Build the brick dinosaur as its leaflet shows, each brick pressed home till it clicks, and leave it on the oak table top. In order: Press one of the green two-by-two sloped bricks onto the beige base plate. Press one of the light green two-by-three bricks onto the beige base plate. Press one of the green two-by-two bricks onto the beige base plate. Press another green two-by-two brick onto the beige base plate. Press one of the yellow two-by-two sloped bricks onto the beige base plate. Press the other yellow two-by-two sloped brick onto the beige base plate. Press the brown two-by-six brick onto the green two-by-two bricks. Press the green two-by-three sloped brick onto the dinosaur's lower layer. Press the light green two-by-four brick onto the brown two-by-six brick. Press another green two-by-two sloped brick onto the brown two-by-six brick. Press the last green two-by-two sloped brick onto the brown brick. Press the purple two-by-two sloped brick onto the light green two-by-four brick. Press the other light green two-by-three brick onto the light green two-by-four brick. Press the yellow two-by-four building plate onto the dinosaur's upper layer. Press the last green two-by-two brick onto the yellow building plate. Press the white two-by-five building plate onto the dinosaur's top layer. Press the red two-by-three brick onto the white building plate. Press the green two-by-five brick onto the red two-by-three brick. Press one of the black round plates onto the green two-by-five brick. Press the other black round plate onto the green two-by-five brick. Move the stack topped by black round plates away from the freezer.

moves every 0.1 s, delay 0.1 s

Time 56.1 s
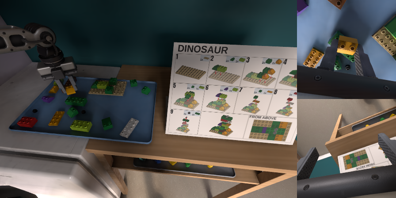C546 R588554265500600500403500526110e613488198 L426594355500600500585500552030e392524295 E515546

L557495512500459500500
L557495512500459500500e536491529
L556496512500460499500e539490527
L552498512500463499500
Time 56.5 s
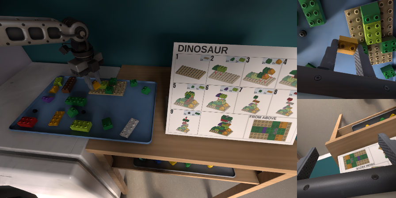C546 R588554265500600500403500526110e613488198 L447593359500600500548501588030e403521305 E515546

L536507508500474500500
L520516504500486500500
L507515501500494499500
L501509500
